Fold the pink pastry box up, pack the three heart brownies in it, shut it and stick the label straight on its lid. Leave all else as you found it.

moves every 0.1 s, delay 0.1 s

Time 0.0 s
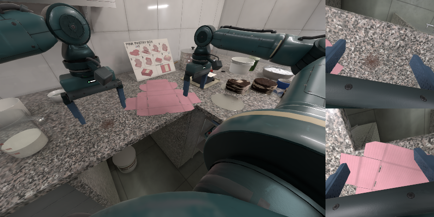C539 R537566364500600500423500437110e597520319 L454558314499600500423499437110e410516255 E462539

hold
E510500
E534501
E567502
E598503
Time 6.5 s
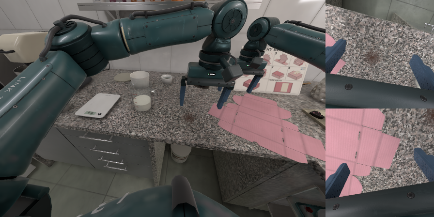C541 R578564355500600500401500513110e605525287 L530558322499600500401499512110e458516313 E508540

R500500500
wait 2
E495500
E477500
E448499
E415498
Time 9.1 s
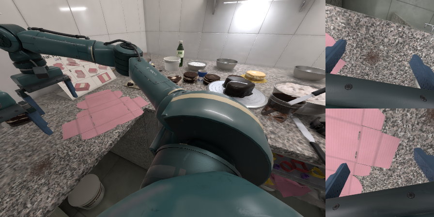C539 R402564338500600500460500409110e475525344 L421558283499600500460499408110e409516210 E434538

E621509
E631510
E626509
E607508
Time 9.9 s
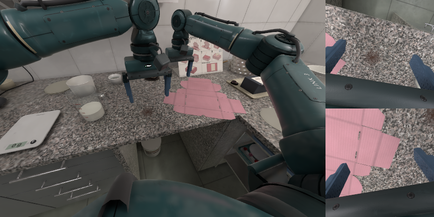C543 R520563376500600500404500471110e572524324 L490557326499600500405499470110e427515288 E484542

hold
hold
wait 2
B501499498
B502495492
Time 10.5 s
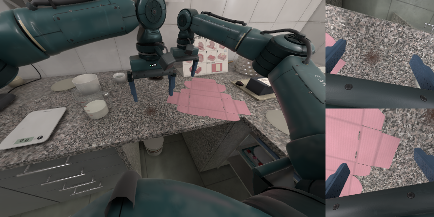C543 R522563375500600500404500473110e574524323 L492557326499600500404499472110e428515289 E485542

B505489483
B508482473
B511477465
B512472458
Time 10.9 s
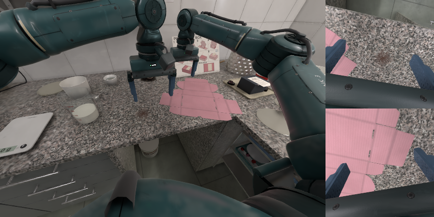C543 R522563375500600500404500473110e574524323 L492557326499600500404500472110e428515289 E485542

B514469452
B515466449
B515465447
B515465447
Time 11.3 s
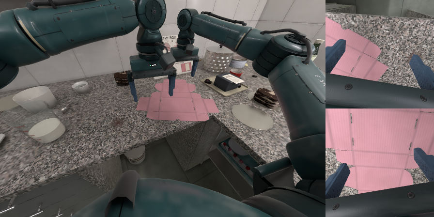C543 R522563375500600500404500473110e574524323 L492557326499600500404499472110e428515289 E485542

B514466448
B513468452
B512472457
B511476463
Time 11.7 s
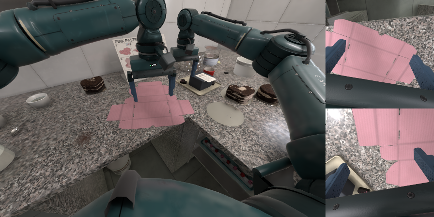C543 R522563375500600500404499473110e570524323 L492557326499600500404499472110e426515286 E485542

B509482471
B506487480
B503493489
hold
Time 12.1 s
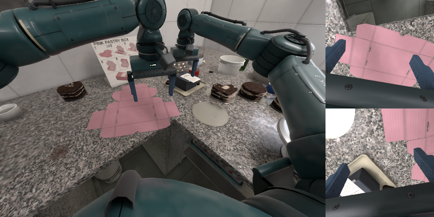C543 R522563375499600500404499473110e573524323 L492557326499600500404499472110e428515289 E485542

hold
hold
hold
hold
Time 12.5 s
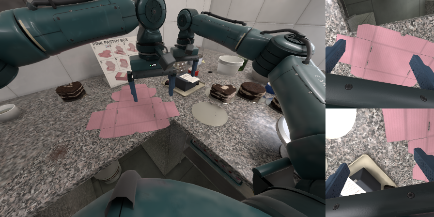C543 R522563375500600500404500473110e574524323 L492557326499600500404499472110e428515289 E485542

R487514504500501500460 L480508510500500500460
R474528508500501500460 L460515520500501500460
R467535510500501500460 L451519524500501500460
R469534510501502500460 L453518524500501500460
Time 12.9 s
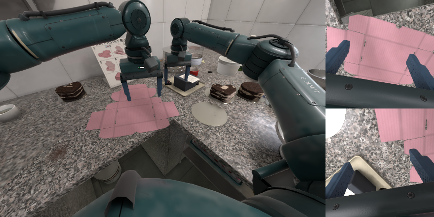C543 R513573378500600499403500474088e566528325 L478562332499600500404499473089e419519288 E485542

R472534508501502500460 L455517523500501500460
R475536507500502500460 L454518523500501500460e480510494
R482540506500502500460 L454518523500501500460
R491540503501501500460e490515502 L454517524500501500460
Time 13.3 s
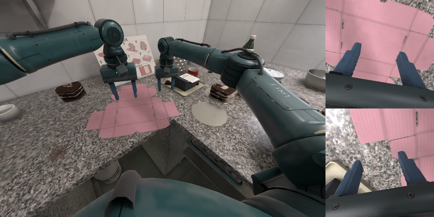C543 R503587381500600499403500477056e556534327 L460569341500600500403500475057e412523286 E485542

R497525501501500500460e497508501 L454518524501501501460
R499507500500500500460 L454518523501501501460
R499499500500500501466 L454517523500501500465
L454518523
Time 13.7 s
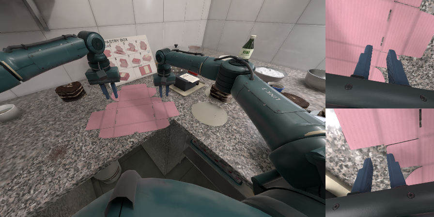C543 R502595382500600500403500478020e553539327 L439577351500600500403500476021e407528284 E485542

L454520523
L458522521501501501500
L469532516
L481539511501501500500
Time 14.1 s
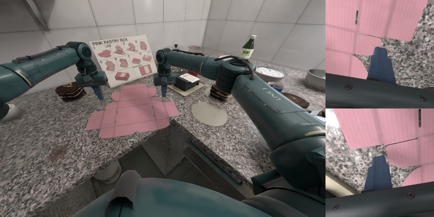C543 R501595382500600500403500478000e553539327 L418588361500600500403500477000e409537287 E485542

L491527506e504511503
L498509502
hold
hold
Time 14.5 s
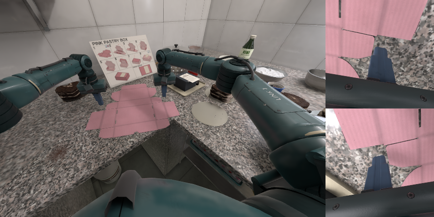C543 R502595382500600500403500478000e553539327 L416595362500600500402500478000e410540287 E485542

hold
hold
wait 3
R500506501 L499506500
R500512503 L498512501
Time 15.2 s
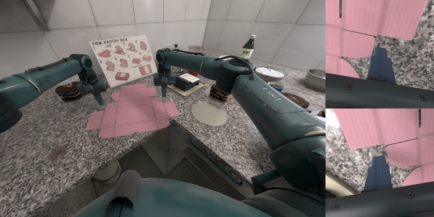C543 R502595382500600500403500478000e553539327 L416595362500600500402500478000e410540287 E485542

R500515504 L497514502499500500500
R501514503 L497513502
R501513503 L498513501
R501513503501501499500 L498513501
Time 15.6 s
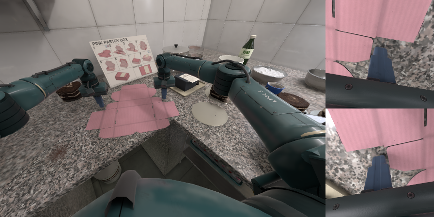C543 R502601383500600500403500478000e552542327 L415601363500600500402500478000e411543288 E485542

R500508502 L499508501
R500502501500500500500
R500502501
hold
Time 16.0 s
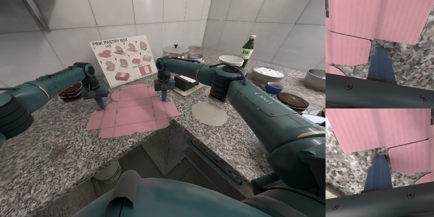C543 R502604384500600500402500478000e551543328 L414603363500600500402500478000e412544289 E485542

R499502501
R495502500 L504502502
R491501499 L508501502
R491501499 L509501502
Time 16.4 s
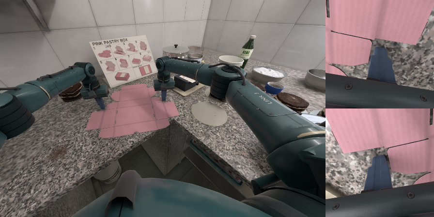C543 R501604384500600500402501478000e550544327 L415603364500600500402500478000e412544289 E485542

R495499499 L504499501
R496493499 L503493501
R495485499 L504485501
R493481498 L507481501
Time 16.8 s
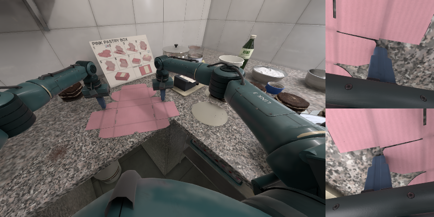C543 R500602383501600500402501478000e549543327 L416601364499600499403499478000e413544289 E485542

R490482498 L509482502
R489486498 L510486503
R491490498 L508490502
R502501500499500503500 L498500500501500497500
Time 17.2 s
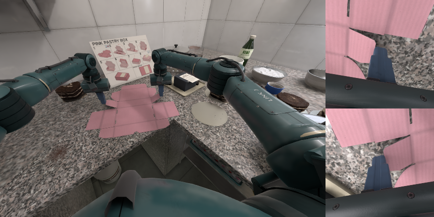C543 R497595383501600501402501478000e547540327 L419594364499600499403499478000e415540290 E485542

R513511502499500505500 L487511498501500495500
R514519503499500507500 L486519497501500494500
R507522502498500508500e517511499 L493522498502500492500
R497516499498500509500 L503516501502500491500
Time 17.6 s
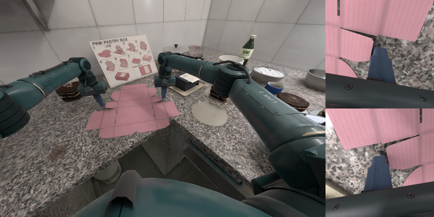C543 R501602384492600498403491478000e554543327 L415601363509600502403509478000e410544287 E485542

R490505498498500509500 L509505502502500491500e498502500
R491495498498500507500 L510494502502500493500
R493489499499500505500 L507489501501500495500
R489487498499500505500 L510488502501500495500
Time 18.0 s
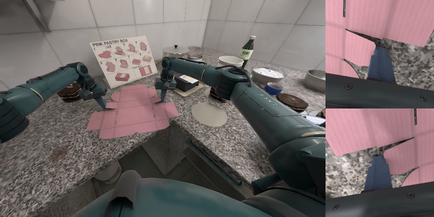C543 R498603383482598496404482479000e555545327 L417602364518598504404519478000e409546287 E485542

R485486497499500505500 L515486503501500495500
R480487495499500504500 L520487504500501496500
R475490494499499503500 L525490505500501497500
R475492495 L525492506
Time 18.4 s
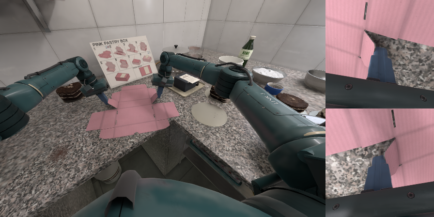C543 R492597381476597494405475479000e554544327 L424596365524597505406525479000e410544288 E485542

R474495495 L526495505
R472501494 L527501505
R472506494 L528507506
R476513495 L525513505
